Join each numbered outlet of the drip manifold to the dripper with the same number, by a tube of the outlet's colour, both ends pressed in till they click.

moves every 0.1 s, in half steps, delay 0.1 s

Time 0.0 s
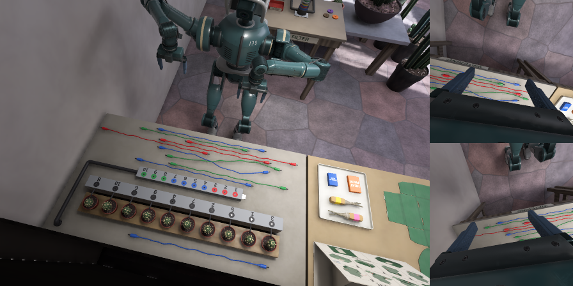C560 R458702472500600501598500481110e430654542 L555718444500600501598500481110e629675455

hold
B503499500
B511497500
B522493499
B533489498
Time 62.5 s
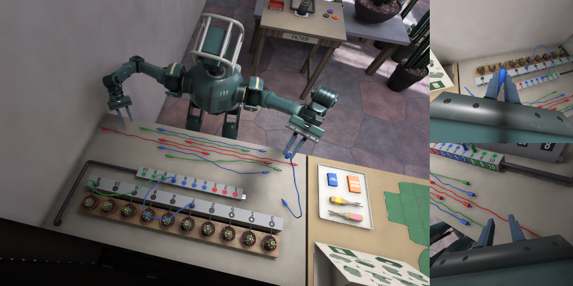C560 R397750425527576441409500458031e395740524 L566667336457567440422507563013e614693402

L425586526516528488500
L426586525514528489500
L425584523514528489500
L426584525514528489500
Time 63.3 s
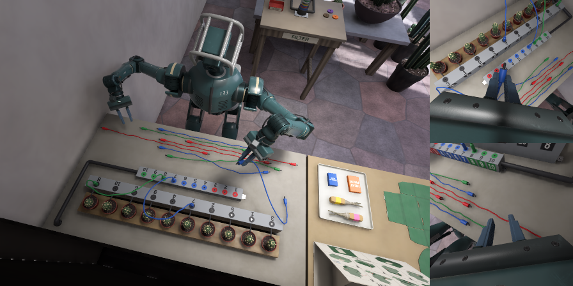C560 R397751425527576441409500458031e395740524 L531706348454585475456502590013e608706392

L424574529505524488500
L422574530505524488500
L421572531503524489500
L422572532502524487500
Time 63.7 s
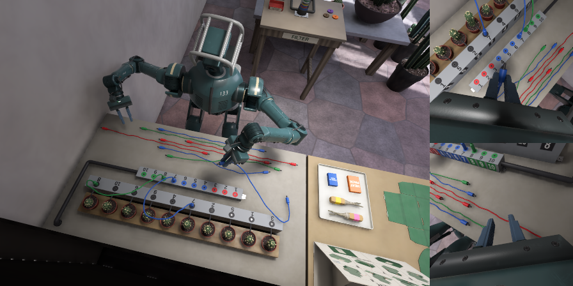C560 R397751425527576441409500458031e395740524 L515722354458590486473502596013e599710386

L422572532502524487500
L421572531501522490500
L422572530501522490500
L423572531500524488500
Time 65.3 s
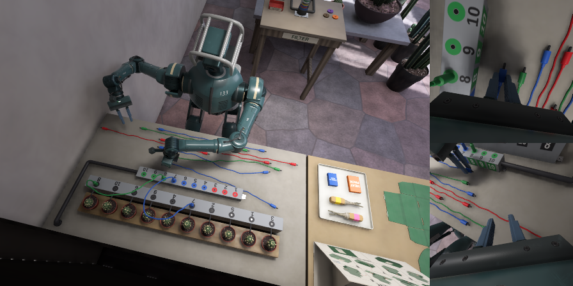C560 R397751425527576441409500458031e395740524 L449773377479598504522500598013e537725384

L488516503
hold
hold
hold
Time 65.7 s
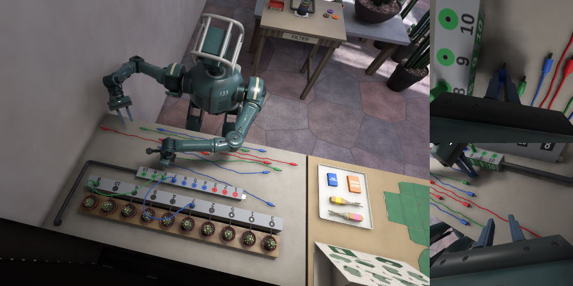C560 R397751425527576441409500458031e395740524 L447776377479598504521501598013e533726386

L501498497502500499513
hold
L500500500500500500500
hold
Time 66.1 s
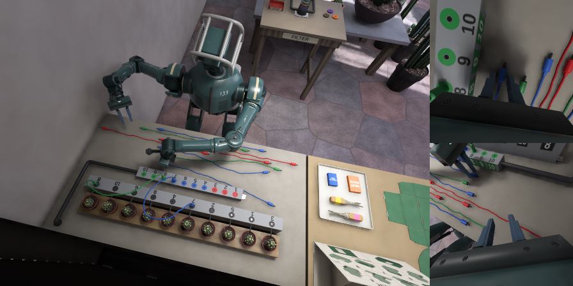C560 R397751425527576441409500458031e395740524 L447776377479598505521500598026e533726386

L500498500
L500488500
L500480500
L500484500
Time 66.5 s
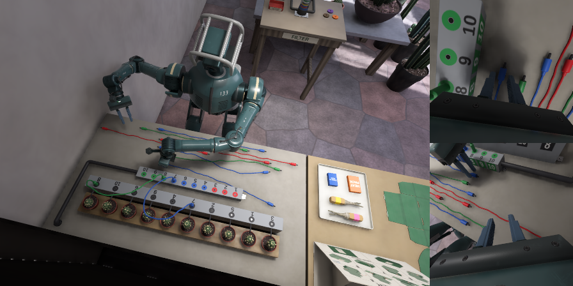C560 R397751425527576441409500458031e395740524 L447774377479598504521500598026e533725386

hold
hold
hold
R500496500 L500498500
R500486500e500484500 L500488500e502486499
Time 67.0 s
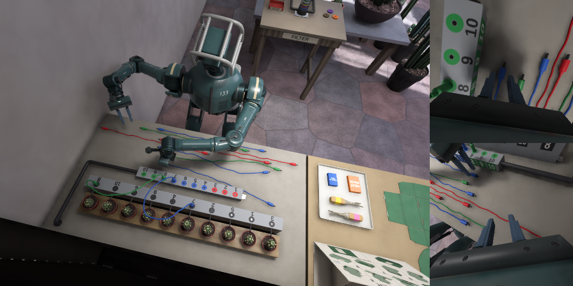C560 R397750425527576441409500458031e395740524 L447773377479598504521500598026e533725386

R500472500e501468502 L500472500e502470499
R500458500e500458500 L500458500e502458499
R500450500e498456497 L501450502e500454500
R500448500e496452498 L500446500e500452500
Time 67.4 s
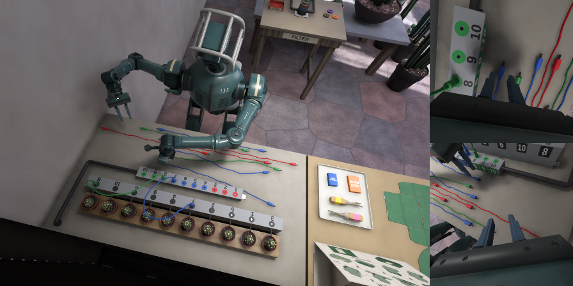C560 R397743425527576441409500458031e395735524 L447766377479598504521500598026e533719386

R500456500e497458499 L500456500e500458500
R500464500e500466500 L500466500e500466500
R500464500e502464499 L500466500e500464500
R500460500e501458502 L500458500e500458500
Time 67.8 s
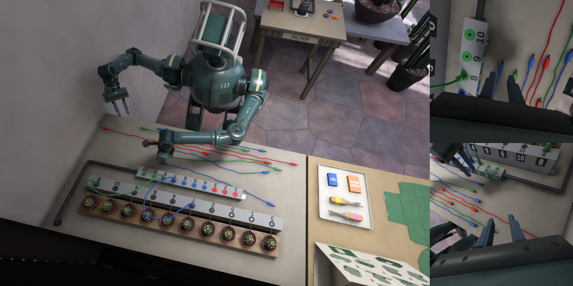C560 R397733425527576441409500458031e394724524 L447755377479598505521500598026e533708386

R500460500e500458500 L500458500e500460500
R500460500e500460500 L500462500e500462500
R500460500e500460500 L500462500e502460499
R500462500e500462500 L500462500e502460499
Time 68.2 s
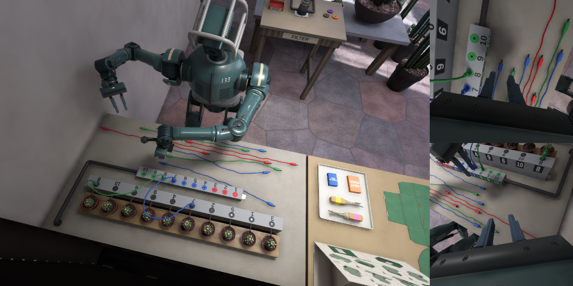C560 R397725425527576441409500458031e394717524 L447748377479598504521500598026e533701386

R500468500e503464501 L500466500e502464499
R500478500e505468504 L500478500e502472499
hold
hold
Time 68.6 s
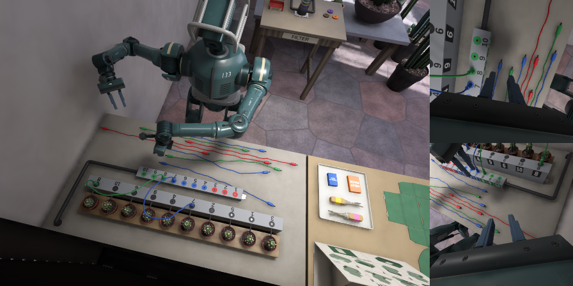C560 R397719425527576441409500458031e395708524 L447742377479598504521500598026e533693386

hold
hold
hold
R511510491506496506492 L526504489498502497496
R521520481513492513500 L557510478497504490500
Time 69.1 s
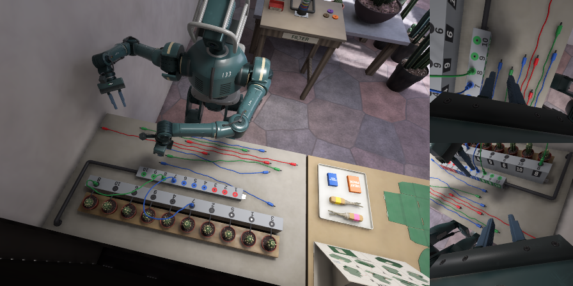C560 R397719425527576441409500458031e395709524 L447742377479598504521500598026e533694386

R531530470517488520500 L582514466494504485500
R535536465520486526500 L596516462494504482500
R538538466522484526500 L602518460493506481500
R539536463522484526500 L604518459493506481500
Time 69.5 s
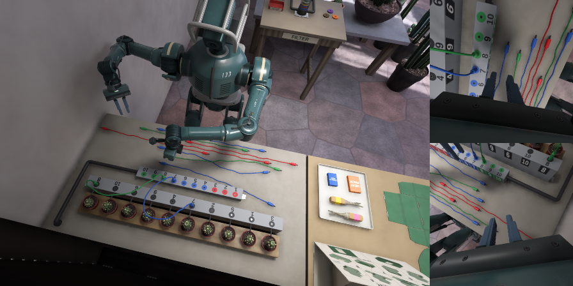C560 R404726419519587455414492449023e386700513 L466745370490599501525502597022e547693381

R537536464521484524500 L603518458493506481500
R537536464521486524500 L603518458493504481500
R537534464521486527500 L604518459493504481500
R537534464521484527500 L602516460493506481500
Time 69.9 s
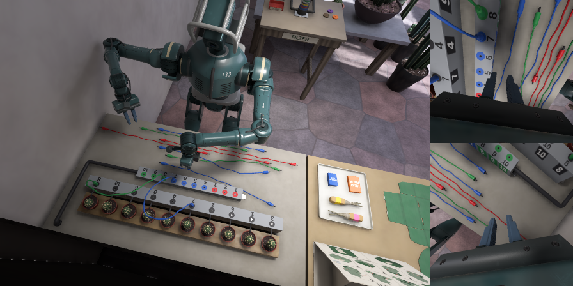C560 R411734412508595469422486439023e379693498 L485749363502600496528503596022e558692379

R537534464521484524500 L602516460493506481500
R536534462521484524500e501470372 L601516459493506481500
R536532462521484527500 L603516458493504481500
R536530462521484527500 L604516459493504481500
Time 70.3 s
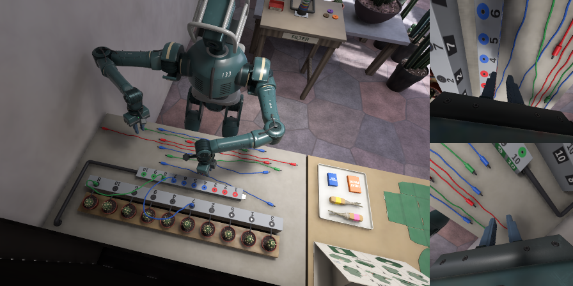C560 R420742403489598486435483426023e378685464 L510753353517598491534503594022e575691379

R537532464521484524500 L602516460493506481500
R536532462521484524500 L601516459493506481500
R536532462521484524500 L601516459493504481500
R536532462520484526500 L601516459492504482500
